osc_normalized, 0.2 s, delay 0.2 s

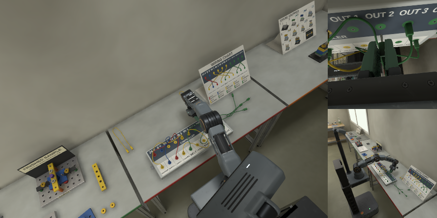R 548 -154 104, -53 -7 -84, 12 -99 0, 12. Base. Camera -36 318 1287, 55 -22 -81, -53 -83 -13

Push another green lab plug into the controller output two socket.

[-0.002, -0.002, -0.001, 0.000, 0.000, 0.000, 1.00, 0.000, 0.000, 0.000]
